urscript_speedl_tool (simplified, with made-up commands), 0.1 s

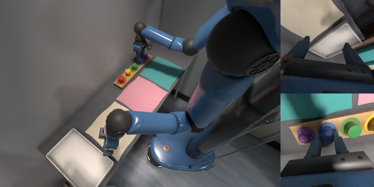R -5 672 781, 0 100 0, -57 0 -82, 37. L -140 590 155, -33 95 0, -2 0 -100, 94. Base. Camera 748, -1 83 56, 100 1 0

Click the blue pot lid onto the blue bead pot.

right: speedl(in_tool([0.002, -0.009, 0.025, 0.00, 0.00, 0.00]), a=5)
right: rq_move(173)
left: speedl(in_tool([0.000, 0.000, 0.000, 0.00, 0.00, 0.00]), a=5)
left: rq_move(0)
set_base([0.000, 0.000, 0.00])
